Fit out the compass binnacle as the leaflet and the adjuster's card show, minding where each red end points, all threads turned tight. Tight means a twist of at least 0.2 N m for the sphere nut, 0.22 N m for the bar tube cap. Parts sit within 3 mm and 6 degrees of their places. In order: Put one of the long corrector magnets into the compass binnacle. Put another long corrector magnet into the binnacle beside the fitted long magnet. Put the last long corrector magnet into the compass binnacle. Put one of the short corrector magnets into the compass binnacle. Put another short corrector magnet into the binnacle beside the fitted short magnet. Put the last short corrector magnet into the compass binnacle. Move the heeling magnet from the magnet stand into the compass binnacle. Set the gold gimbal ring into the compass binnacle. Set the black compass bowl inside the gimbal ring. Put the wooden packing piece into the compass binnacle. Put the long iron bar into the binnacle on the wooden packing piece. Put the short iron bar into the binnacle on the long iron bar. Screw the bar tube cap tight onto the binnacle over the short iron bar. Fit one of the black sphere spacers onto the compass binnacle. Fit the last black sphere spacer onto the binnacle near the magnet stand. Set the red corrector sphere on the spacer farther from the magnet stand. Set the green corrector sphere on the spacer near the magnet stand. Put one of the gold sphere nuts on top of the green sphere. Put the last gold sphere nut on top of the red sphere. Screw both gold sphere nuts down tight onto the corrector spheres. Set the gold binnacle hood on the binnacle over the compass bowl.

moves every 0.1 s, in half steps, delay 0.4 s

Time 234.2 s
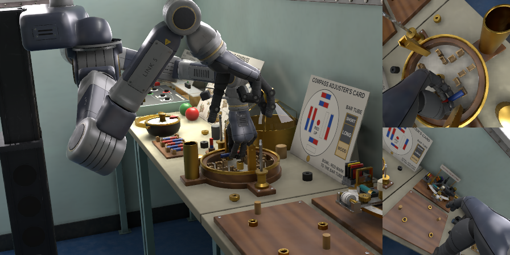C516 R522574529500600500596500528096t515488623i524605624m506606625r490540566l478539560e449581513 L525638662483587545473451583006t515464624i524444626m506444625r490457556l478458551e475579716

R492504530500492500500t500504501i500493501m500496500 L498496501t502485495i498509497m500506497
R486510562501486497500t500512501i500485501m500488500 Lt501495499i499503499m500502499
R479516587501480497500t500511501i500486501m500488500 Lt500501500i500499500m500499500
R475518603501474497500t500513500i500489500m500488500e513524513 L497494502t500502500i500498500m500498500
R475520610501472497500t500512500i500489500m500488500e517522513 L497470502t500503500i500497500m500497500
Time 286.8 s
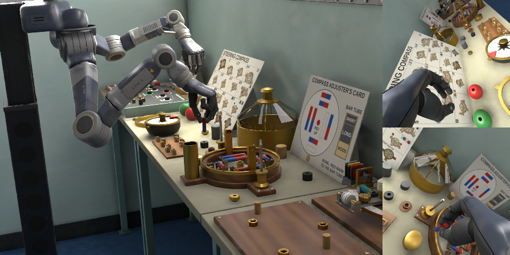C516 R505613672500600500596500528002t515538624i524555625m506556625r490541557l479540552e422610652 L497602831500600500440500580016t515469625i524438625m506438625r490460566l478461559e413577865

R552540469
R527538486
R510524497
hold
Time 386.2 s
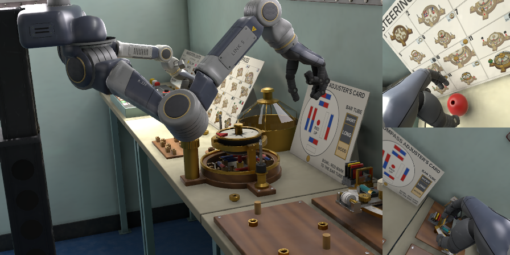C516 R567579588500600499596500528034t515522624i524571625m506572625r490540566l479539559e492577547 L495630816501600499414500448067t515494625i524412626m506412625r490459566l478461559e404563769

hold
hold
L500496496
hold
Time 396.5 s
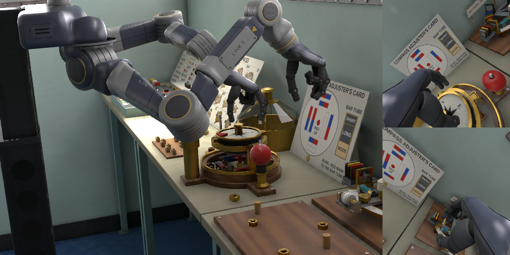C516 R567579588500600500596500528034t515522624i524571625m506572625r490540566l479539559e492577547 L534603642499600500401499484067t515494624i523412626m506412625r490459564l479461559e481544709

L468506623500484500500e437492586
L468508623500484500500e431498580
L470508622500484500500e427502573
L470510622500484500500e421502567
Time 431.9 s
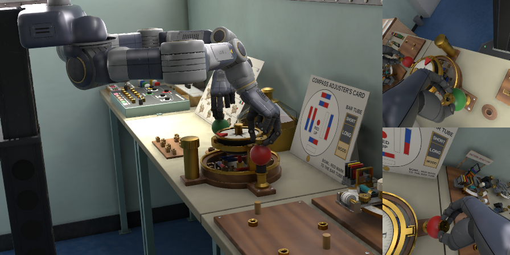C516 R541612611481598507593521468020t515529624i524565625m506565626r490543556l478542551e495548545 L518612687505598519519480596021t516471624i524436625m507435625r490458556l478458551e463559745

R496498500t501512497m500494498
L497498499502504499500
R497498499501500502500
Rt501514496i499493498m500493497
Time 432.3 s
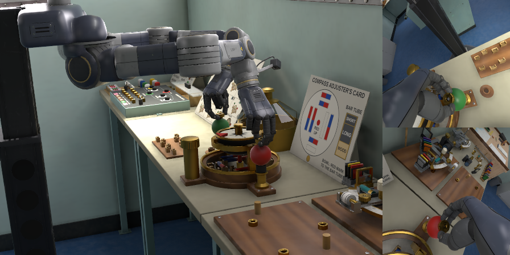C516 R541612611492598519540520411020t515529624i524565625m506565626r490543556l478542551e502546557 L518612687518598509583480552020t516471624i524436625m506436626r490457556l478458551e472557734

R497498499500500500500t501512497i499494499m500494498
hold
hold
hold
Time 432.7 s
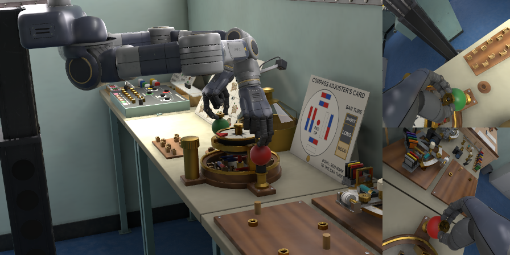C516 R541612611495598520524520405021t515529624i524565625m506565626r490543556l478542551e503546558 L518612687519598506591480536020t516471624i524436625m506436626r490457556l478458551e472557733

Lt498483495i498508498
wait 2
Rt500506499i499497499m500497499 L497498499502498499500t499491498i499504499m500504499
R496498498500496500500t500499500i500499500m500499500 L499498498502494499500t501500500i501500500m500501500
R497498499500480500500t500499500i500502500m500502500e496494493 L499498498502480499500t500501500i500498500m500499500
R497498499500462500500t500498500i500503500m500503500 L499500498502462499500t500502500i500497500m500497500
R500500500500434500500t500497500i500504500m500504500e483488475 L500500500502432499500t500503500i500496500m500496500e480506526
R501500502500406500500t500496500i500504500m500504500 L500500500502406499500t500503500m500496500
R499498503500394500500e465492449 L498498501502396499500i500498500m500497500r500501501l500501501e462508550
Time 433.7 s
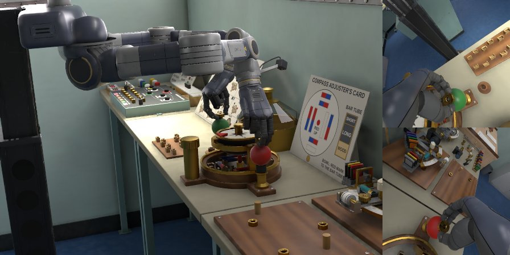C516 R541612611495598520525520405022t515528625i524565626m506565626r490543556l478542551e503546558 L518612687519598506591480537022t516472625i524435625m506435626r490457556l478458551e472557733

R498496504500392500500t500499500i500501500r500499502l500499501 L498498501500392500500t499501500r500503503
R498498504500392500500r501497503l501498505e461506449 L501498502498392501500m500499499r500502506l501502505e457496549
R498500504500394500500r500498506l500499503 L500500500498394501500m500500499l500501504
R498498501500398500500r500499504l501498506e465518460 L501500502500396500500r500500503l500501503e463482531
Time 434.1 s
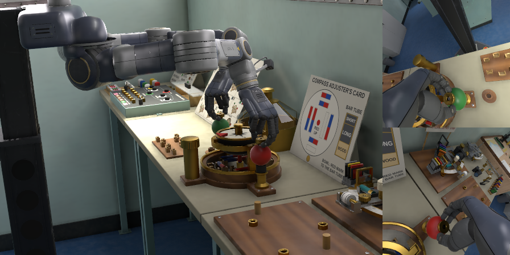C516 R541612611486598515566521428029t515525625i524569626m506569626r490543556l478542551e499544552 L518612686514598516562479575029t516475625i524431625m506431626r490457556l478458551e468558739

R497498502502400499500r500500503 L501498502500400500500r500500502l501501503
R497498502502402499500r500500502 L500498500500404500500r500500502l501501503e478462518
R497500502500404500500r500500502l500500502 L498498501500404500500r500500502
R497500502500406500500r500500502 L499498503498404501500r500500502l500500502e498450497
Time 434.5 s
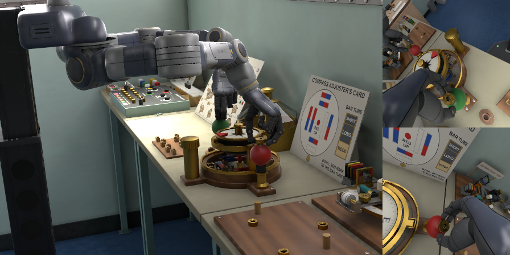C516 R541612611479598501597521490032t515523625i524570626m506570626r490540558l478540554e490545541 L518612687500598521497479598031t515476625i524431625m506430626r490460560l478460554e459558749

R497500502500406500500r500500502 L499500503497406499500r500500502
R496498500499404498500r500500502e522528522 L499500503500406500500r500500502e515486486
R496498500499400498500 L498500504500402500500
R494500501500398500500e537516539 L497498502498396501500
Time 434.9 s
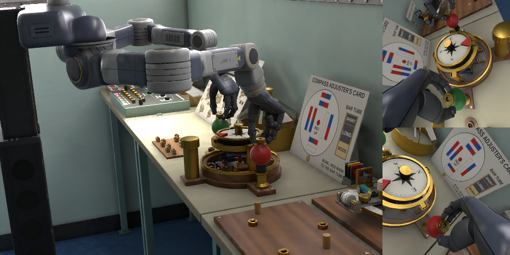C516 R541612611485598486572521566032t515524625i524570626m506570626r490540563l479539558e486551536 L518612687484598514425479563031t515476625i524431625m506430625r490460563l479461558e454550754

R494500501500394500500 L497498502498392501500
R495498499499392498500 L498498504500392500500e546496452
R496498498500392500500 L497500502500392500500e546496447
R496498498498392501500 L494500501500392500500e542488445
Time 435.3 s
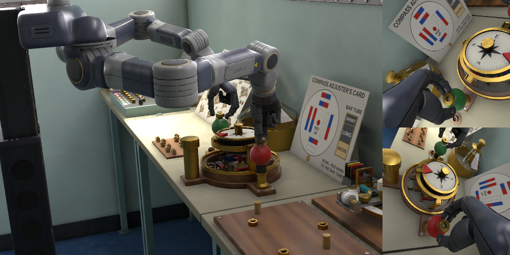C516 R541612611498598479509521597032t515524625i524570626m506570626r490540565l478539559e490559540 L518612687480598499402480497031t515476625i524431625m506430625r490460566l479461559e457544751

R495500499499392498500 L494498501501392502500
R496498498499404498500e528486546 L496498500498402501500e532510456
R497498499500444500500 L496500500498442501500
R498498501500482500500
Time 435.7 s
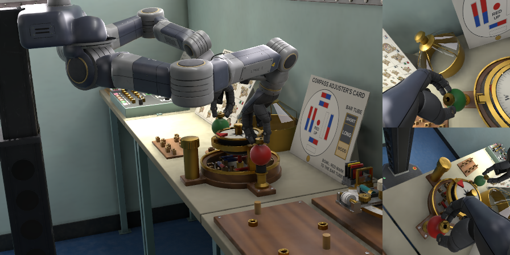C516 R541612611514598485435521573032t515524625i524570626m506570626r490540566l478539559e498560550 L518612687487598484435479427031t515476625i524431625m506430625r490460566l479461559e466542741

L496498500500498500500
hold
hold
R498498501500500500500
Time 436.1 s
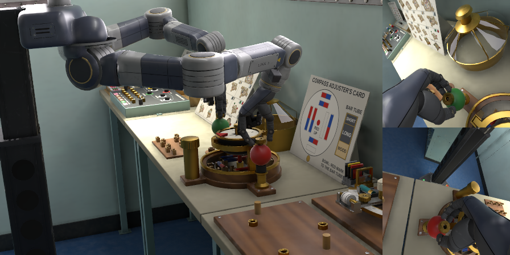C516 R541612611521598496404521519032t515524625i524570626m506570626r490540566l478539559e504557558 L518612687499598479494479402031t515476625i524431625m506430625r490460566l479461559e472542732

hold
L498500501
hold
L498500501
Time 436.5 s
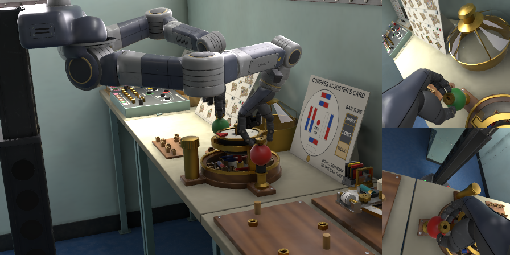C516 R541612611521598496404521518032t515524625i524570626m506570626r490540566l478539559e504557559 L518612687499598479495479402031t515476625i524431625m506430625r490460566l479461559e472543732

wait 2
Rt500502500i499498500m500498500 Lt500498500i499501500m500501500
Rt500506500i499494500m500494500 L497500502500502500500t500494500i499505500m500505500
R496500500500502500500t500506500
R497500502500504500500t500506500i500494500m500494500 L497498499500504500500t500494500i500505500m500505500
R498498501500508500500t500501499i500494499m500499499 L497498499500508500500t500499500i500501500m501500500
R498498501500520500500t500505498i500497499m500497498 L498498501500520500500t500493498i500504499m500503499r500500499
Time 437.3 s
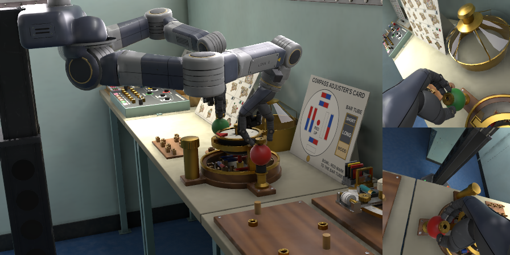C516 R541612611521598496404521518031t515524625i524570626m506570626r490540566l478539559e504557559 L518612687499598479495479402030t515476625i524431625m506430625r490460566l479461559e472543732

R498500501499538498500t501512496i499495498m500494497r500501498l501500499 L500500500499536498500t501487496i499507498m500506498r500500497l501499498
R499498503499568498500t502517496i499493498m500491497r500500497l501500497e484504472 L500500500499566498500t501482494i499509497m499508497
R499498503500594500500t502513497i499494498m500493498 L500498500499594498500r500500497l501500497e470488539
R499498503500604500500t502513497i499493498m500493498r500500497 L500498500502606499500t501483495i499509498m500509497r500500497l500500498
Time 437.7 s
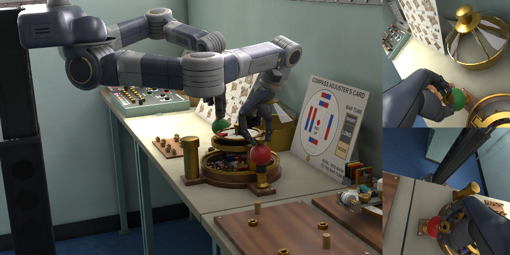C516 R541612611520598496404521521022t515527625i524565626m506566626r490540566l478539559e504557558 L518612687498598479492479403023t515472625i524434626m506434626r490460566l479461559e472543732

R501498502502606499500t502514496i498492498m500491497r500500497l501501498e463506450 L501498497502608499500m500508497l500500498e460498547
R501498502501608497500t503516495l501501498 L501498497499606498500t500483495r500500497l500500498
R500498500499608498500t503517495i498491498m499490497r500500497l500501498e462492455 L499498498499606498500e458514546
R502498499500604500500i499491497l500500498 L498498497500604500500r500500497l500499498
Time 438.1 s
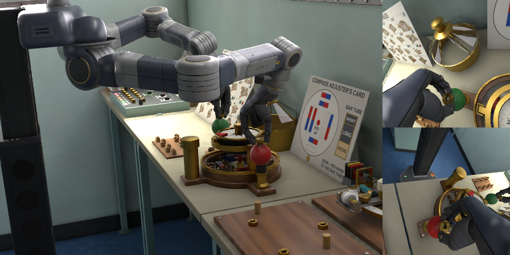C516 R541612611516598486426521563020t514529624i524564625m506565625r490540563l479539557e500559552 L518612687489598482447478418020t516470624i524435625m506435625r490460563l479460557e467541738

R502498499500600500500r500501497l500500498e471474471 L498498497500600500500e474528527
R501498497499596498500 L496498498499596498500r499499498l500499498
R500498496499594498500t501517495l500501498e486460488 L496498498499594498500e489538513
R500498496500594500500 L496498498500594500500
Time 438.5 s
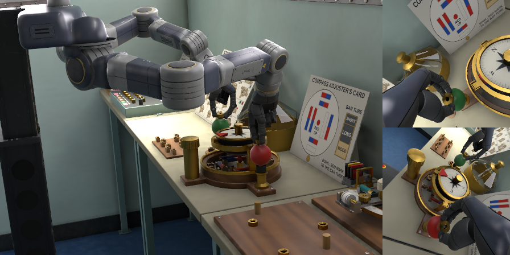C516 R541612611503598479486521597020t515529624i524564626m507565625r490540560l479540555e491559541 L518612687480598494406479473020t516470624i524435626m506435625r491460560l479461555e458542749

R500498496500594500500i498491497r499501499 L496498498502594499500r500499499l500499499
R498498497500594500500 L496498498502596499500e520536486
R497500495500598500500 L495498499500600500500
R497498495500602500500r500501499l500501499 L495498499500602500500i498509497r500498499e534526468
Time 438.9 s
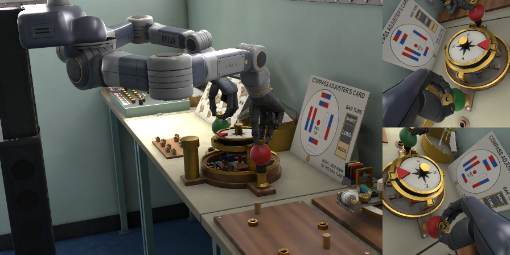C516 R541612611487598484563521575020t516530624i524564625m506565626r490541557l479540552e486552536 L518612687483598510417480552020t516471624i524435626m506435625r490459557l479459552e453549754

R497498495498606501500 L496498500502606499500
R497500495498608501500 L496498500502608499500e546500452
R495498496500608500500 L494498501502608499500
R495498496500608500500e542508554 L494498501502608499500e545492446
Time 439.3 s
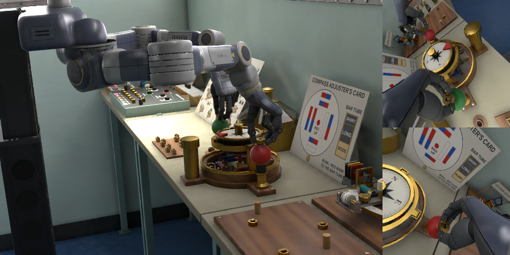C516 R541612611480598497597520515020t516530624i524565625m506565626r490542557l478541551e488546539 L518612687494598519473480594020t516470624i524435626m506435625r490459557l478458552e457558751

R494500497500608500500 L497498502502608499500
R494498497500598500500e530514547 L497498502502598499500e533484453
R494498497500558500500 L496498500502558499500
L497498499503520501500
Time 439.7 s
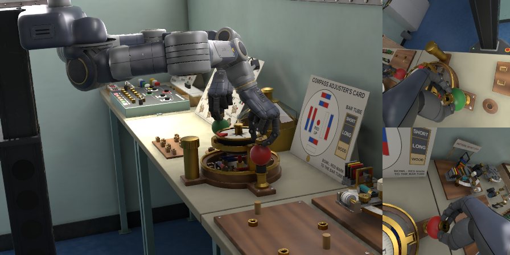C516 R541612611484598513578520440020t516530624i524564625m506564626r490542556l478542551e497544549 L518613687511598517549480585020t516470624i523435626m506435625r490457556l478458551e466559742

Lt498483494i499510497l500500499
hold
R497498499500500500500t499517495m500492497r500501500
hold
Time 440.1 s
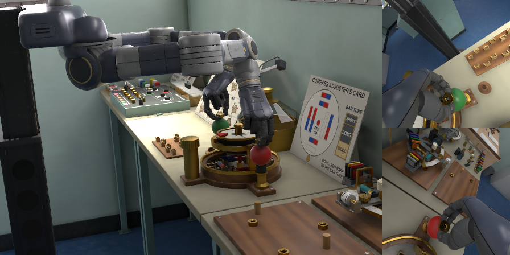C516 R541612611495598520525520405020t516529624i524564625m506564626r490542556l478542551e503547558 L518613687519598506590480538020t517470624i523435625m506435625r490457556l478458551e472557733

hold
hold
Rt499514496i499493498m500494497 Lt499486496i499508498m500506498
R495498499501492502500t500505499i499497499m500498499 L497498499501496497500t500495499i500503499m500502499
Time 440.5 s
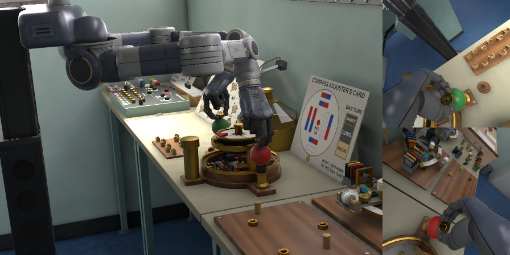C516 R541612611496598519523520405020t516529625i524564625m506564626r490543556l478542551e503547558 L518613687519598507591480536020t516470624i524435625m506435625r490457556l478458551e473557733

R496498498501478502500t500499500i500501500m500501500 L497498499501482497500t500501500i500499500m500499500
R497498499502462499500t500498500i500502500m500502500 L497498499500462500500t500502500i500498500m500498500
R498498501502432499500t499497500i500503500m500504500e483490471 L499498498500432500500t500503500i499497500m500497500e484506528
R499498503500404500500t499497500i500504500m500505500 L499498498500406500500t500503500i500496500m500497500
R499498503500392500500e466490450 L499498498500394500500i500497500m500498500e464512549
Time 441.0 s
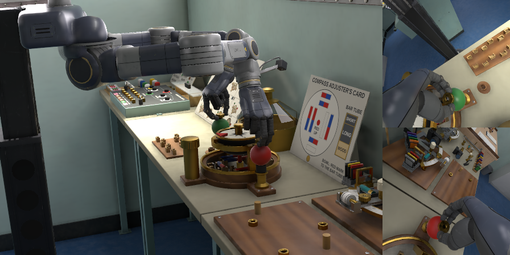C516 R541612611494598519526520406021t517528625i524565625m506564625r490543556l478542551e503547558 L518613687520598508590479539021t515471624i524435625m506434625r490457556l478458551e472557733

R500498504500392500500i500501500r500498502l500499502 L500500500500392500500t500502500r500502502l501501502e460508547
R498498504500392500500t499499500i500501500r500497504l500499503 L500500500498392501500r500501504l500501503e459498545
R498500504500392500500r500498507l501498506 L500500500498394501500t500501500r500502507l501502506
R498498504502396499500l501499503e466518462 L501498502500396500500m500499500l500501504e463482536
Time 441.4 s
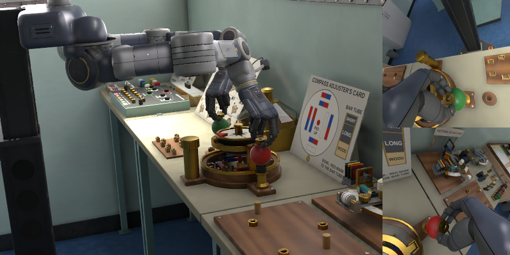C516 R541612611484598513573521435029t516525625i524568625m506569625r490543556l478542551e499545551 L518613686512598517554479581028t515474624i524431625m506431625r490457556l478458551e468558739

R497498502502400499500m501500500r500499504e472508472 L501496502500400500500r500500504
R497498502500404500500r500500502l500500502 L499498503499404498500r500500502l500500502
R497498502500406500500r500500502 L499500503499406498500r500500502e488454507
R497498502500406500500r500500502 L499500503498406501500
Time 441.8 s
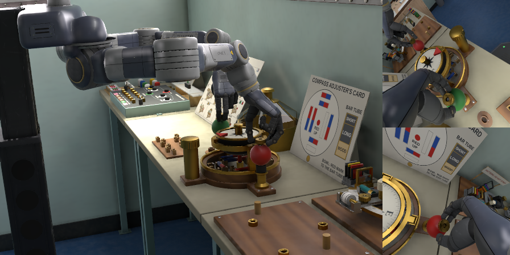C516 R541612611479598497597521509031t516524625i524570625m506570625r490540561l478540555e490546541 L518613687495598520478479595030t515476624i524430626m506431625r490459561l478460555e459558749

R496500500500406500500r500500502l500500502e512538509 L498498501498404501500r500500502l501500502
R496500500500404500500 L498498501498404501500r500501501e517490485
R496498500500400500500 L499498503500402500500r500501501
R494500501500396500500l500499501 L498500504500396500500
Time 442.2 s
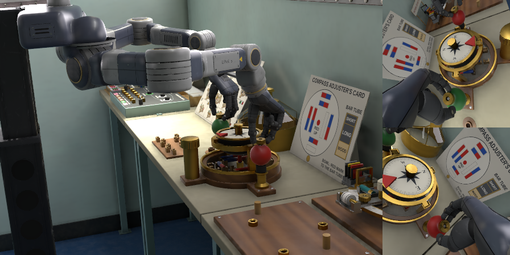C516 R541612611486598484566521572031t516524625i524570625m507570625r490540564l478540557e486550536 L518613687484598512420480556031t515476624i524430626m506430625r490459564l478461558e454550754

R496500500500394500500e541512546 L498500504500394500500e543490458
R496498500499392498500l501499501 L497500502498392501500
R495498499499392498500e542484554 L495498503498392501500e544494448
R495500499500392500500 L494498501500392500500e542488445
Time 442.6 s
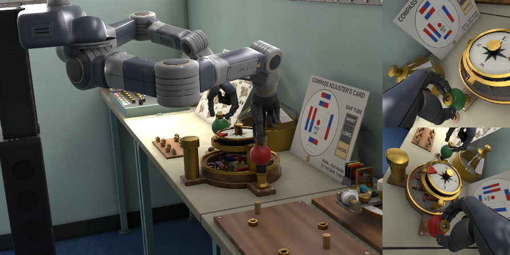C516 R541612611500598479500521598031t516524625i524570625m507570625r490540566l478540559e490558540 L518612687480598497403479487031t515476624i524430626m506430625r490460566l479461559e457545751

R496498498500392500500e534482554 L494498501501392502500
R496498498500402500500 L494500501501402502500
R497498499500444500500 L496500500500442500500e518510475
R498498501500482500500
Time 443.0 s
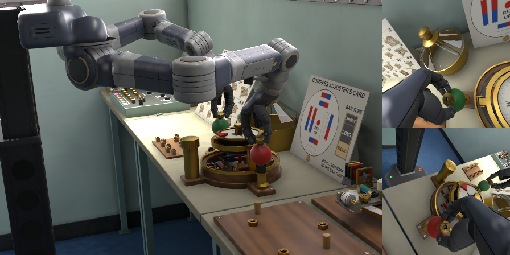C516 R541612611516598485428521566031t516524625i524570625m507570625r490540566l479539560e498558550 L518613687489598482443479421031t515476624i524430626m506430625r490460566l479461559e466544741

L498498501500498500500
hold
hold
hold
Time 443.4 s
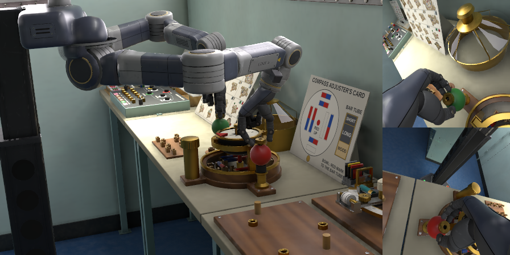C516 R541612611520598496404521518031t516524625i524570625m507570625r490540566l479539560e504555558 L518613687499598479495479402031t515476624i524430626m506430625r490460566l479461559e472545733

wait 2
R497500502
hold
R498498501
R498498501
Rt499502500m500499500 Lt500499500i500501500
Rt499507500i500495500m500495500 Lt500495500i500506500m500505500
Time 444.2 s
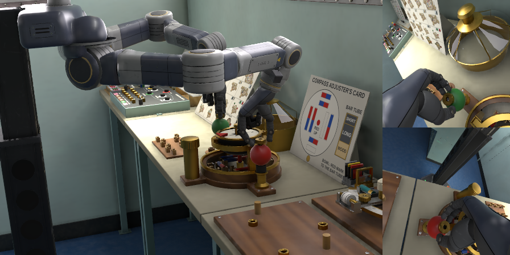C516 R541612611521598496404521518031t516524625i524570625m507570625r490540566l479539560e504555559 L518612687499598479495479402031t515476624i524430626m506430625r490460566l479461559e472544732

R498498501500502500500 L496500500500502500500
R498498501500504500500t500506500m500494500 L496500500500504500500t500495500i500506500
R496498500500506500500t500501499i500495500m500499499 L498498501500504500500t500501500i500501500m500505500
R496498500499514498500t501507498i499498499m499497498l500500499 L498498501499514498500t500496499i499503499m500502499
R498500501499528498500t501514496i499496499m499495498r500500497l500500498 L497498499499528498500t501489497i499506498m500504498r500499498l500500498
R499498503500554500500t503520494i498494498m499492497l500500497e489504481 L499498498500554500500t501484495i499508497m500505497r500500497e487490517
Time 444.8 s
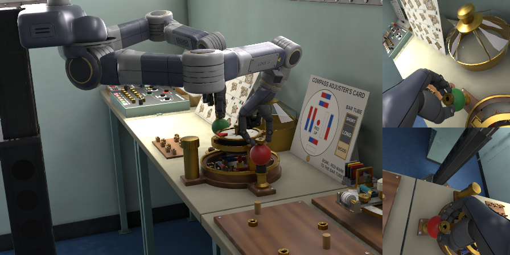C516 R541612611520598496404521518024t515528625i524567625m507567626r490540566l479539560e504555559 L518613687499598479494479402024t515473624i524434626m506433625r490460566l479461559e472544732

R498498504500584500500i499492498m500491497r500500497l501500497 L502498499500586500500t500488497i499507498m500504498l501500497
R498498504500602500500r500500497e471508455 L500498500500602500500m500505498r500500497e465490544
R499498503502608499500t502517495r500500497l501501497 L500498500499606498500t500489497r500500497l501499498
R499498503501608497500r500500497e461498449 L499498498499608498500t500488497r500500497l500500498e457502549
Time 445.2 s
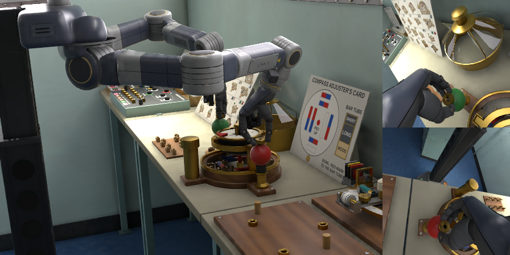C516 R541612611520598493407521530021t514529624i524565625m506566625r490540566l479539559e503556557 L518613687497598479483479404022t516472624i524435626m506435625r490460566l479461559e471544734

R501498502499608498500r500500497l500500498 L499498498500608500500t501487496i499507498m500506498r500500497l500500498
R500498500500604500500r500500497l500500498e465482460 L498498497500604500500t501486496i499508498l500500498e464518538
R500498500502600499500 L498498497499600498500t501485496r500499497l500499498
R500498500500598500500e475462478 L496498498499598498500t501484495i498509497m500507497l500499498e477526523
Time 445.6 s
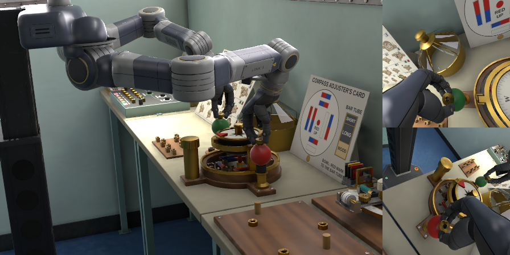C516 R541612611511598482450521584020t514530624i524565625m506565625r490540562l479539556e497558548 L518613687484598487423479439021t515471624i524436625m506435625r490460562l479460556e464542743

R500498500500596500500r499501498l500501499 L496498498499596498500i498509498m500507498l500499498
R501498497500594500500e493448500 L496498498499594498500r499499498
R499498498500594500500 L497498499501594497500l500499499
R499500498500594500500r500502499l500501499e512468516 L497498499502596499500
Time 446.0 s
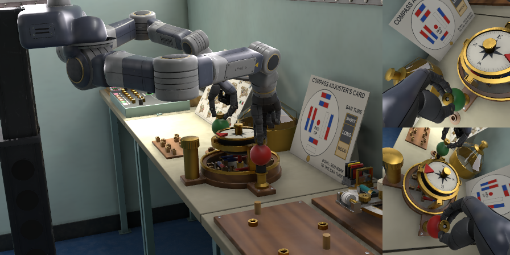C516 R541612611495598479525521595020t514530624i524565625m506565625r491540558l479540553e488554538 L518613687479598502403479512020t515471624i524436625m506435625r491460559l479460553e456546752

R498498497500598500500e521494520 L495498499502598499500t500484495r500498499
R498498497500602500500 L495500499502600499500
R498500497500604500500 L496500500502604499500e540516462
R498498497500606500500 L496498500500608500500
